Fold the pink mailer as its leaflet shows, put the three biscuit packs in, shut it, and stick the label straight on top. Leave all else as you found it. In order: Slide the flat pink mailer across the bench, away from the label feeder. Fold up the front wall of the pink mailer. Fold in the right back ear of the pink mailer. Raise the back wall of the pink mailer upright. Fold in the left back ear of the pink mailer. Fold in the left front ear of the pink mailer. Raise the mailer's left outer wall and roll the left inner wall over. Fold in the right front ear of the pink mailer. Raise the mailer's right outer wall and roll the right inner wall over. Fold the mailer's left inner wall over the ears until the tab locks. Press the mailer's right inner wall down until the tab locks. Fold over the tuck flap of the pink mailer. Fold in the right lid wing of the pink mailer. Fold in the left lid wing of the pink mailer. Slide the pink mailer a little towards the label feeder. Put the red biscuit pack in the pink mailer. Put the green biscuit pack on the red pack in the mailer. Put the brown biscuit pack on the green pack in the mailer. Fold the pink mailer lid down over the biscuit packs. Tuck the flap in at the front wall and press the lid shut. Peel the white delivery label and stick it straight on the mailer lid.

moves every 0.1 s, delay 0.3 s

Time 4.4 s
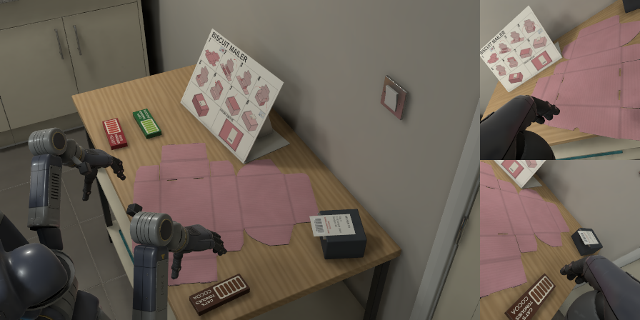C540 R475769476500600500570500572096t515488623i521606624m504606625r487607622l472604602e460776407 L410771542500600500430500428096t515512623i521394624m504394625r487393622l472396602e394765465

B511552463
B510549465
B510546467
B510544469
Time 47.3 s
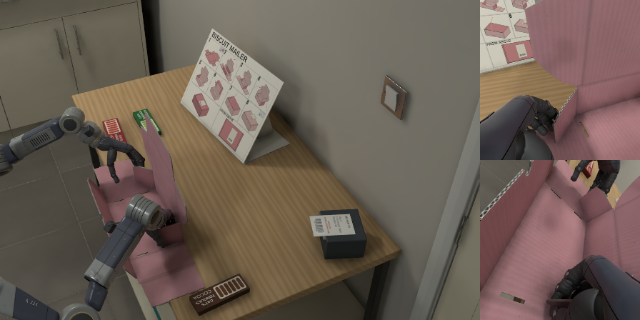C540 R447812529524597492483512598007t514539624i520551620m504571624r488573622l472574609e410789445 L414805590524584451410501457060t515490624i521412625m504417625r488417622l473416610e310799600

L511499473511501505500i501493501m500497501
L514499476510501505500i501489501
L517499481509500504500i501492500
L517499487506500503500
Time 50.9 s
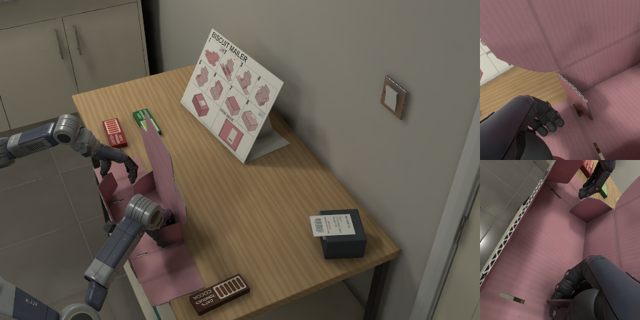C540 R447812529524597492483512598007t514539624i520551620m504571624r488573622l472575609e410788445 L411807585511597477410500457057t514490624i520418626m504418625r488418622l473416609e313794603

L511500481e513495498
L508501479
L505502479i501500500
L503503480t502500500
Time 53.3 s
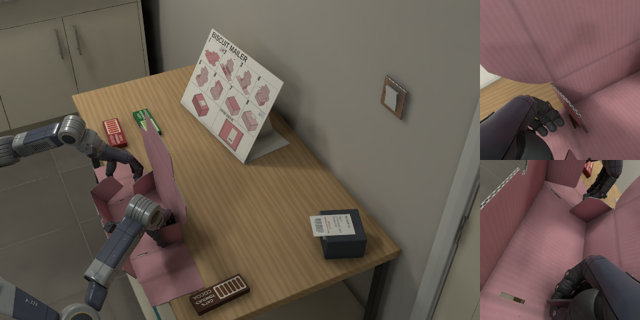C540 R447812529524597492483512598007t514539624i520551620m504571624r488573622l472575609e410788445 L415806583512597477410501457055t516488625i521418625m504418625r488418622l473416609e317792603

L458488510516519496500t500516500i500484500m500484500r500484500l500489497e458501508
L451489513517523494500l500491497e445504504
L452497520512525490500l500494497
L457506526505526486500e430522475
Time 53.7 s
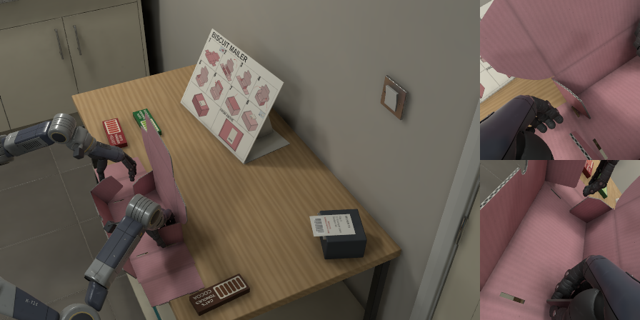C540 R447812529524597492483512598007t514539624i520551620m504571624r488573622l472574609e410788445 L406803585512598487405507470074t515497625i521408626m504408626r487407622l472408608e312792604

L464511530500525483500e442521468
L468512530498524483500e463521468
L471516526495520480500l500501501e481526464
L472521521493515476500
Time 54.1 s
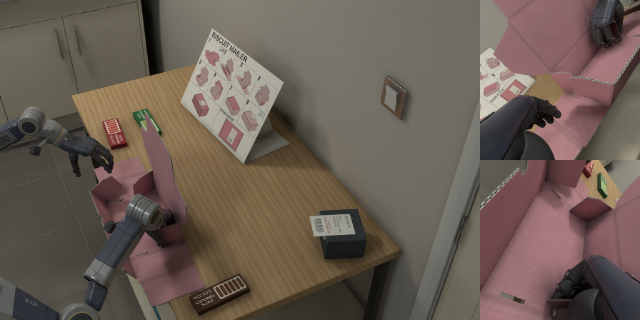C540 R447812529524597492483512598007t514539624i520551620m504571624r488573622l472574609e410788445 L386803595527596496404527509090t515506625i521401626m504401625r488400622l472400605e284798600

L475527514491509472500l500500501
L479530507489504470500
L486536501488500470500e527531449
L494543498487497471500e531523459
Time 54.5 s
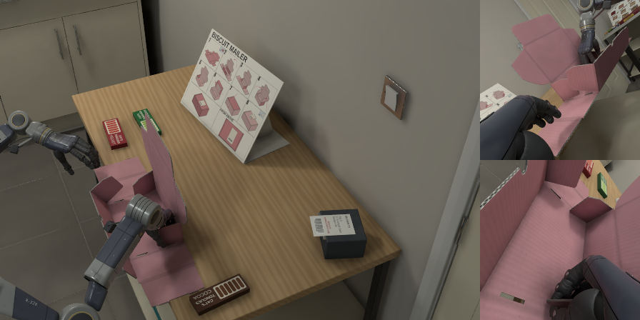C540 R447812529524597492483512598007t514539624i520551620m504571624r488573622l472574609e410788445 L374810605554581479424558530090t515506625i521401626m504401625r488400622l472401605e273809583

L510543492489494474500
L527538488492491478500
L533526488495491486500
L529511490497492495500
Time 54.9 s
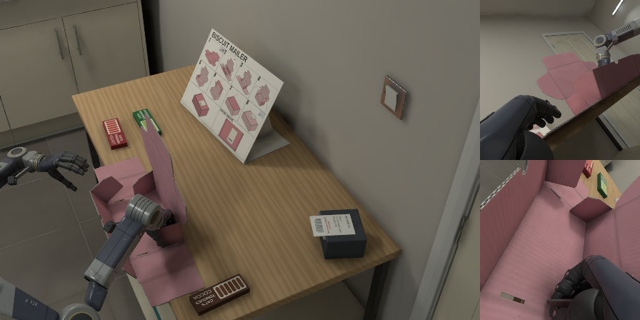C540 R447812529524597492483512598007t514539624i520551620m504571624r488573622l472574609e410789445 L370825605585544470459590516090t515506625i521401626m504401625r488400622l472402606e283822562

L518495496499497501500
L506483502501502503500
L500472507501506506500
L498464508500509508500e490494522
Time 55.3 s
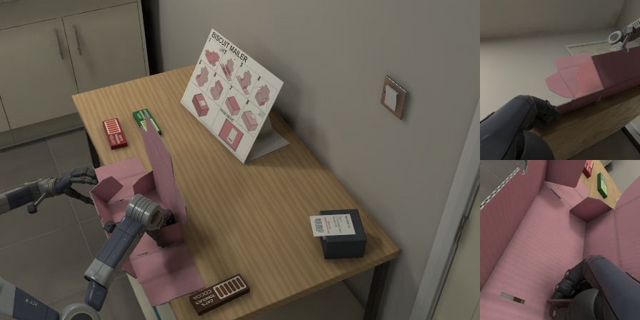C540 R447812529524597492483512598007t514539624i520551620m504571624r488573622l472575609e410788445 L383832601594526478475597505090t515506625i521401626m504401625r488400622l473402606e290825556

L501460505501512510500e488489533
L505459499501515513500e490484541
L508459491501515516500m500498500e492481541
L510461485502512517500m500499500e494480538
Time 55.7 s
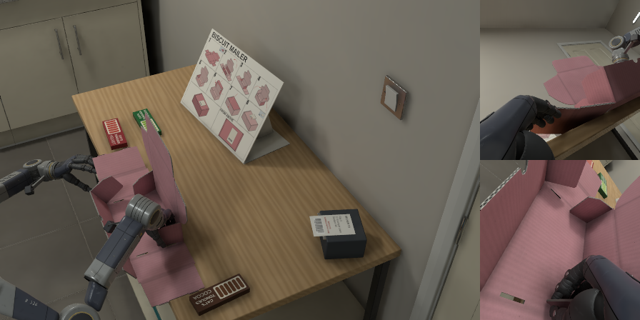C540 R447812529524597492483512598007t514539624i520551620m504571624r488573622l472574609e410789445 L382821603590533471468594509089t515506625i521401626m504402626r488400622l473402606e288823561

L511464480504508517500i500498499e494480533
L512466476505504518500e494479530
L512470472507500518500i500497499e495478529
L513473468509497516500e497475528
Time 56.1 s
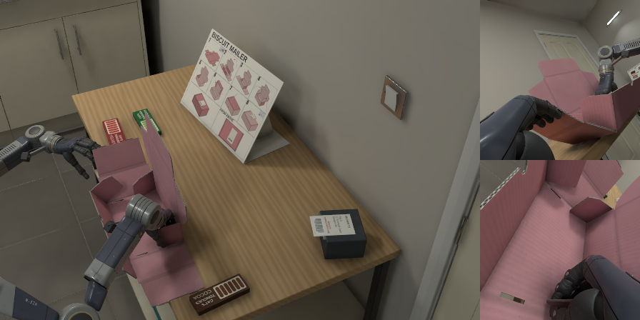C540 R447812529524597492483512598007t514539624i520551620m504571624r488573622l472574609e410788445 L385802599569556454447582521089t515506625i521403626m504400626r488400622l473402606e284815579

L514478465509494514500i500497500e499475526
L514483463508492512500e502475524
L511490465507487506500e498485514
L508497469506481500500i501498500e494499499
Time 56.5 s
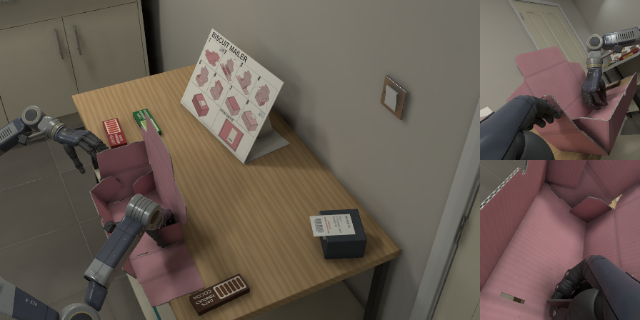C540 R447812529524597492483512598007t514539624i520551620m504571624r488573622l472574609e410788445 L390790586552577463428563529090t515506625i521402625m504400626r488400622l473402606e282805593

L505501475504479495500e494515486
L503503479503480493500i502498499e499527474
L503505482503481493500i503499499e503534465
L504507483503481493500e509540452
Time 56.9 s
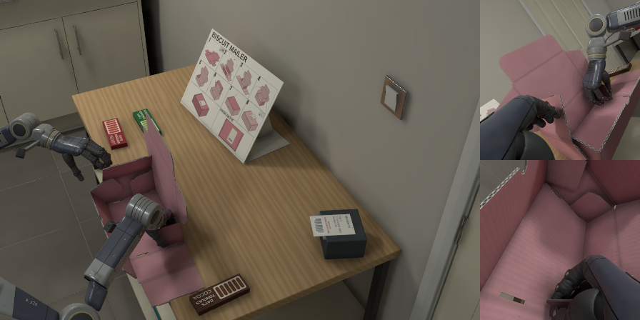C540 R447812529524597492483512598007t514539624i520551620m504571624r488573622l472574609e410788445 L394787573552583483418555517090t515506625i520400626m504400626r488400622l473402606e281798599

L504509483502480493500e512544436
L504509485501482494500
L505508487501485496500i502501500
L505506491500490498500
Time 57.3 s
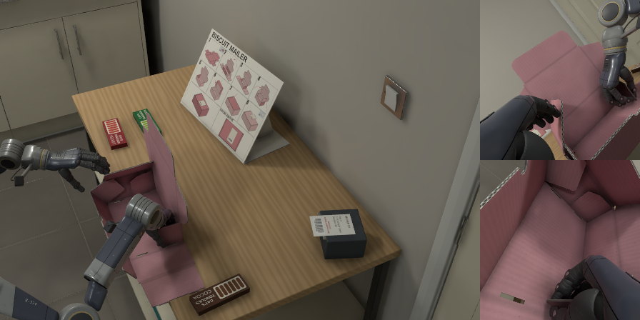C540 R447812529524597492483512598007t514539624i520551620m504571624r488573622l472574609e410788445 L395789567564577504423564496091t515506625i521399625m504400626r488400622l473402606e282812584

L503504495500496499500
Li502502501
hold
hold
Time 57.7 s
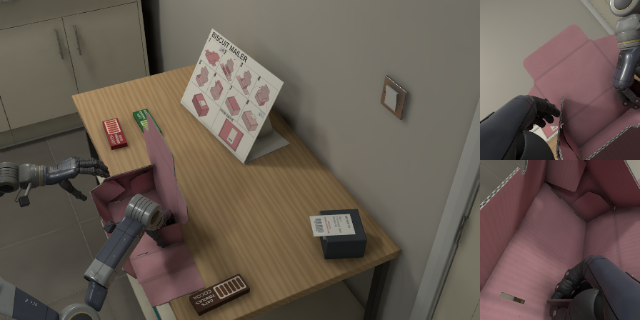C540 R447812529524597492483512598007t514539624i520551620m504571624r488573622l472574609e410788445 L396790563568572517431570482091t515506625i521399624m504400626r488400622l473402606e286823560

L507502501500500502500i501503501
L511502503500499502500
L512502503500499502500i501503501e519507474
L511504504500499503500i500503501e516503490
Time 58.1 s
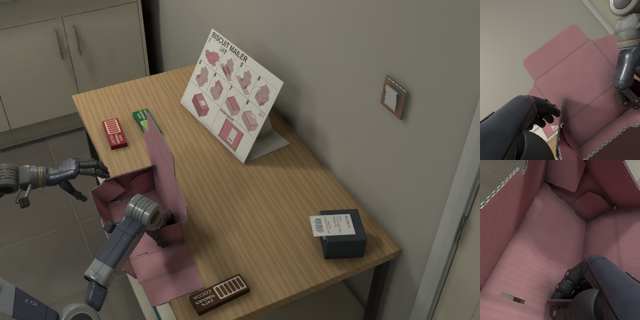C540 R447812529524597492483512598007t514539624i520551620m504571624r488573622l472575609e410788445 L396790563568572518431570482091t515506625i522399625m504400626r488400622l473402606e285823560

L512505503
L515503505499500503500
L517502506499500505500
L518503503498499508500
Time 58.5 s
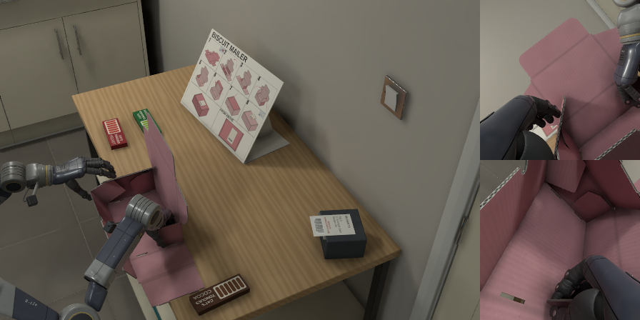C540 R447812529524597492483512598007t514539624i520551620m504571624r488573622l472574609e410788445 L401791564565574518429568480090t515506624i522401626m504400626r488400622l473402606e293826552

L518505498497498512500t499499500
L517507493496498516500i501501500
L514509491495498517500
L510509488496497514500t501497501
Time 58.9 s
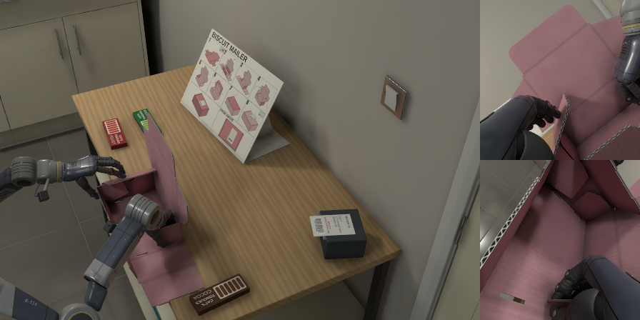C540 R447812529524597492483512598007t513539624i520551620m504571624r488573622l472574609e410788445 L407792566558580517423560478091t515507624i521401626m504400626r488400622l472402606e301821570

L506508485497497511500
L502508484497498509500i500501500
L499509484497498508500t500501500
L495509485498498508500m501503500
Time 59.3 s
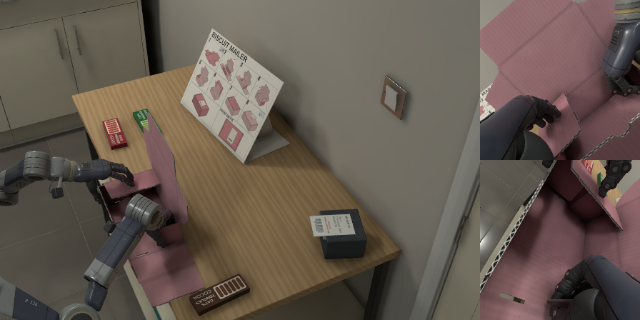C540 R447812529524597492483512598007t514539624i520551620m504571624r488573622l472574609e410788445 L411795562539591513414541471090t515506624i521401625m504400625r488400622l473402606e319812582

L493508486498499507500m501506500e511495499
L494507489498500506500i500499500
L496506492499500505500m500506501
L498505496m500505501r500502500
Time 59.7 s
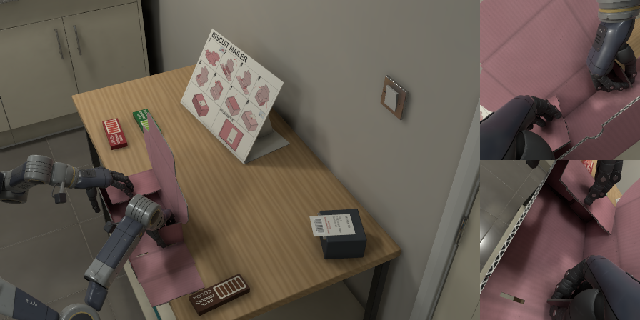C540 R447812529524597492483512598007t514539624i520551620m504571624r488573622l472574609e410788445 L410798555529595511411531467092t515506625i521402625m504397625r487399622l473402606e328809581

Lr500503500
L499503501499500501500
Lm500503501
hold
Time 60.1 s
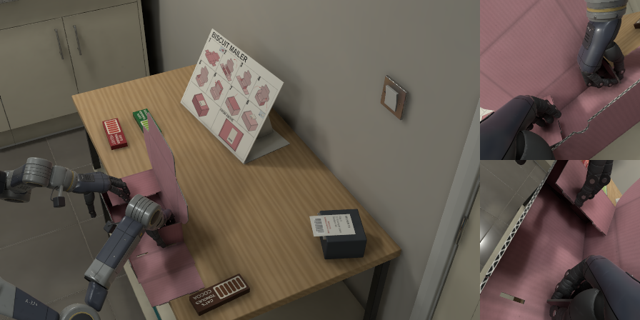C540 R447812529524597492483512598007t514539624i520551620m504571624r488573622l472574609e410788445 L408799552525596510410527466090t515506625i521401625m504401625r487399621l473402606e330808581

L500502501500499501500t500503500i500496500m500498501r500499501l500496498
L497506504501498504500t500504499m500496500r500498501l499495497
L495511507502497506500i500497499m500495500r500497501
L498519507503497507500m500496500r499496500
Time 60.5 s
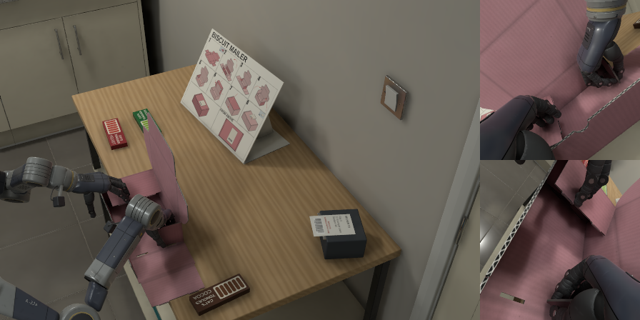C540 R447812529524597492483512598007t514539624i520551620m504571624r488573622l472575609e410788445 L408799552524597509409526466090t515506625i521401625m504402626r488400621l473402606e330808581

L501523506505498508500m500498500
L500516510505504509500m500499499
L498506516504510510500r497504502
L497503520501517509500r496506502l500498499
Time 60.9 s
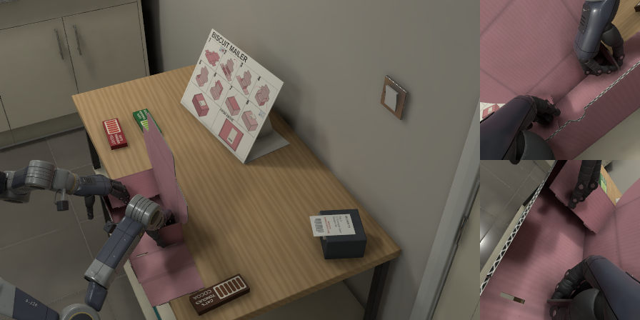C540 R447812529524597493483512598007t514539624i520551620m504571624r488573622l472574609e410789445 L407804554517598514409521465096t515510624i521396625m504396626r490392621l472400605e330808580

L496505521497522508500m498500500r496507502l499496498e480498517
L497506521495524508500r496507502l499497498
L498507521495524508500r495508503
L500508522495524509500m498501501r495508503
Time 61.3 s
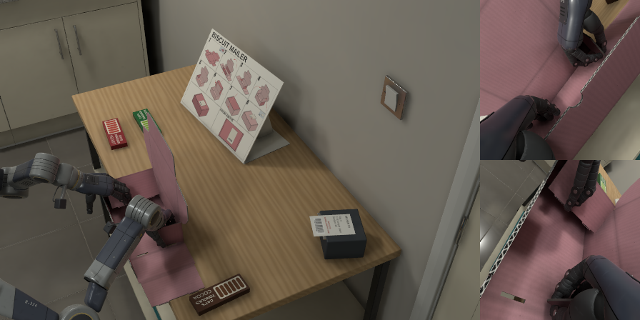C540 R447812529524597493483511598007t513540624i520552621m504572624r488573622l472574609e410789445 L405805558511598518402513487096t515510624i521396624m505395625r491391620l473399604e328807584

L500508522496524509500m498502501r495509503l501501501
L500508519496519508500m498503501r494510503
L501508516497512507500m498505501r494511504l500500501
L500509512499505506500r494512504
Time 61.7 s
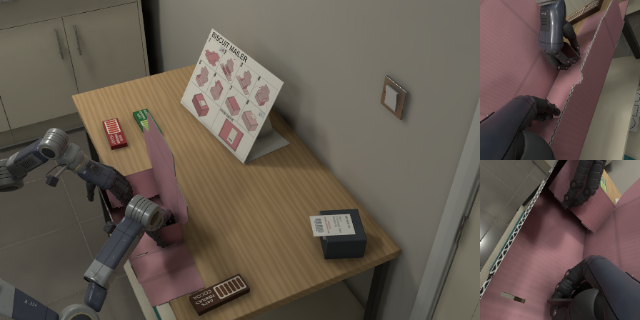C540 R447812529524597493483511598007t513540624i520552621m504571624r488573622l472574609e410789445 L404805564508599509404505527096t515510624i521396624m505393625r490391620l472397603e321805590

L500509509500500505500m499506501r494512504
Lm499507501r494513504l500498499
Lm500507501r494514504
L500509508500498505500t500495501i500505501m500504501r496508503l500503502
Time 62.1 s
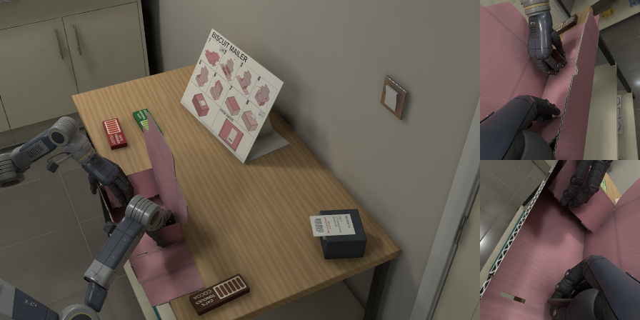C540 R447812529524597493483511598007t513540624i520552621m504572624r488573622l472574609e410789445 L404805567507600505411504545096t515510624i521396624m503392625r489391620l472398604e321802593

L502510512498506506500t500493501i500509501m501502501r498504501l500504502
L505510517496516508500m501501501r499503501
L508509518495522509500t500496500i500503500r499503501l499498499
L509509517495524510500t500496500i499501501l499497499
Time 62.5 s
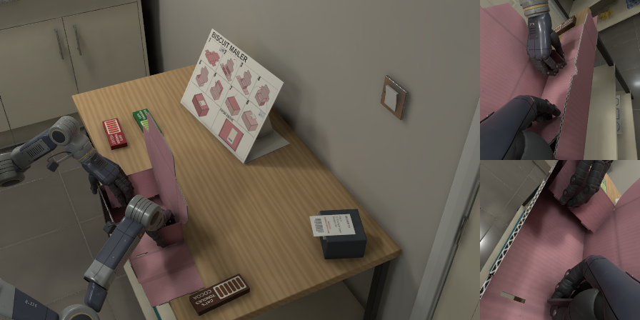C540 R447812529524597493483511598007t513540624i520552621m504571624r488573622l472574609e410789445 L405805567506600504412504548096t515507624i521399625m503393625r488391621l472399604e321802594

L510509514495523511500
L510509509495522512500t500497500i498504501
L512509501495518512500t500497500i498504501
L514508495496512512500t500497499
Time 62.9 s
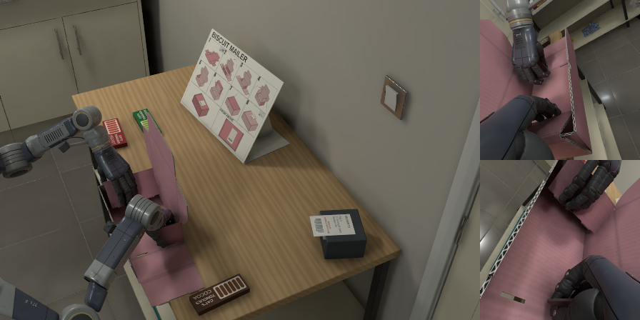C540 R447812529524597493483512598007t513539624i520552621m504571624r488573622l472575609e410789445 L407805572497600494434502575092t515501625i523397624m505391625r488390620l472397603e328795597

L510506495499506508500t500496500
Lt500494500
Lt500493500
hold
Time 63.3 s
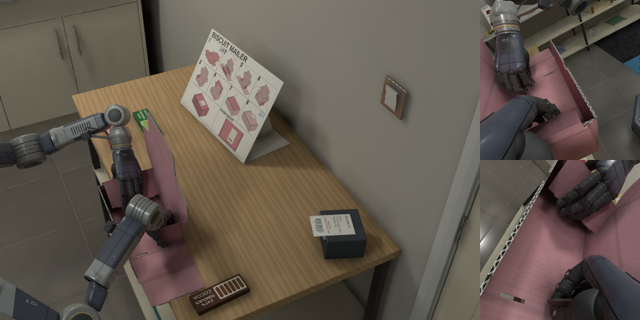C540 R447812529524597492483512598007t514539624i520551620m504571624r488573622l472575609e410789445 L412807571480597488454501589086t515496624i521398625m504394626r487393621l472398604e341784595

Lt500493500
Lt500491500
Lt500490500
Lt500491500
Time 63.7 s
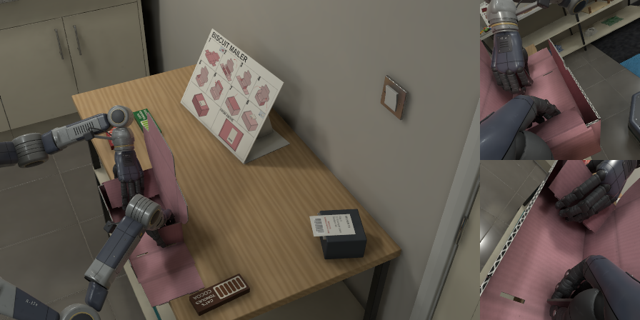C540 R447812529524597492483512598007t514539624i520551620m504571624r488573622l472574609e410789445 L412807571479597489455500589078t515490624i521399625m504394626r487394621l472398604e343783594

Lt500492500
Lt500493499i500505501m500501500r500501500l500501501
Lt502479494i500514502m500506500r500503501
L501500499t503466488i499522503m500511501r500505501l500502501
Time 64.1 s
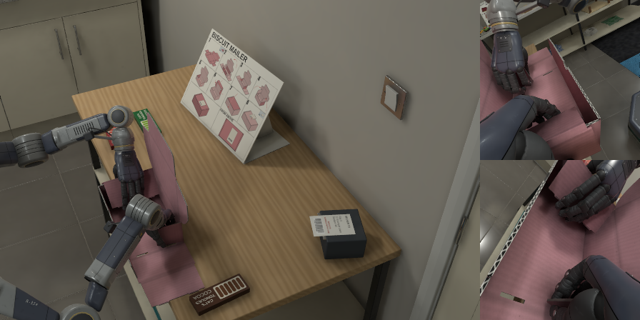C540 R447812529524597492483512598007t514539624i520551620m504571624r488573622l472574609e410789445 L412807571479597489454500589068t515480625i521399625m504394626r487394621l472398604e343783594

Lt504462485i499524502m500511501r500506501
L502498497t504463485i499524501m500508500
L502497496499501500500t504464485i500526500m500505499r500503500
L502496496r500503500
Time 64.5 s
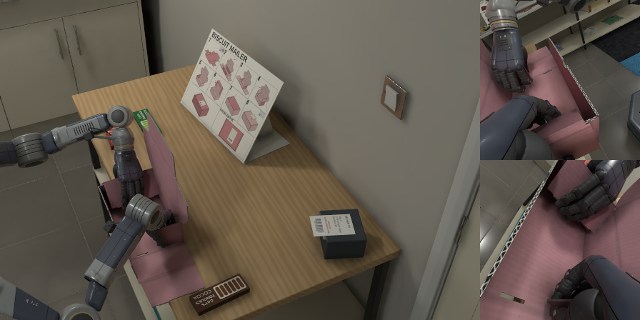C540 R447812529524597492483512598007t514539624i520551620m504571624r488573622l472574609e410789445 L412808572478597490454499589056t515474624i521403626m504402626r487398622l473400605e343783594

L502496497t503465485r500503500
L501496498r500503500
L501496500
L500496501r500503500
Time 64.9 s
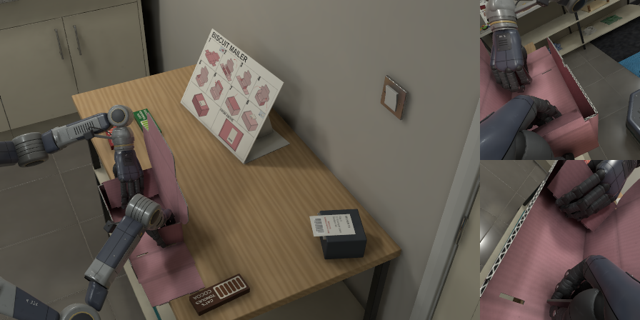C540 R447812529524597492483512598007t514539624i520551620m504570623r488573622l472574609e410789445 L412807572478597490455499589052t516472623i521403626m504407626r488402622l473400605e343782594

L500497502
L500498502t503468486i499527500m501506500r500504500e497497503
L499498503
L499498504
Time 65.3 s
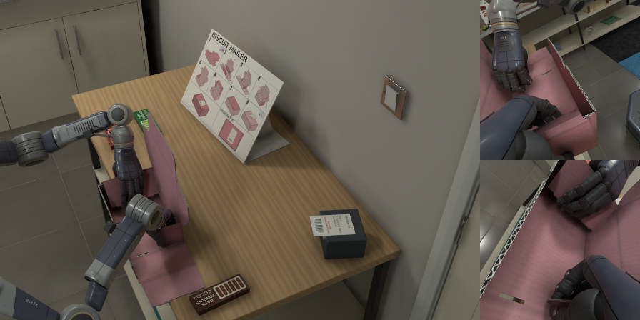C540 R447812529524597493483512598007t514539624i520551620m504570623r488573622l472575609e410789445 L411806573478597490455499589051t516470623i522403625m504404626r487403622l473400605e343782595

L498498505t503470487m501509500r501506500
L498498506
L498498506
L497498506
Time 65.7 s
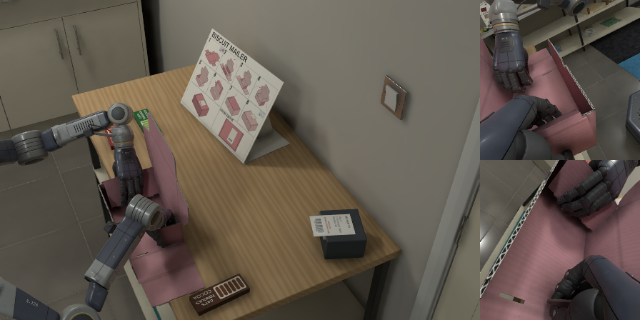C540 R447812529524597493483511598007t514539624i520551620m504571623r488573622l472575609e410789445 L411806573478597489455500589050t516468623i522402625m504403626r487402622l473400605e343781595

L497498506
hold
hold
L502501496
